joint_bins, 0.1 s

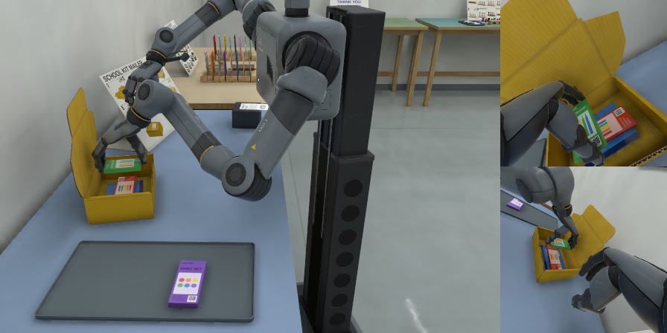R joints 123 109 -148 123 -48 21 129, 466 -228 1055, 12 12 -98, 70 70 17, 40, tips 17 19 124, 26 75 125, 6 75 125, -15 75 121. L joints 30 19 -49 110 4 -90 60, 539 -6 961, 2 -4 -100, -100 2 -2, 95, tips 16 15 121, 28 -96 125, 6 -97 125, -17 -96 121. Torso joints 714. Base. Camera 407 1108 1470, -19 -88 -44, -98 21 0

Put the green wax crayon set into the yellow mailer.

128 128 128 128 127 128 129 105 128 128 128 128 128 128 128 128 128 128 128 128 126 129 127 127 126 132 129 212 128 128 128 128 128 128 128 128 128 128 128 128 128 128 128 128
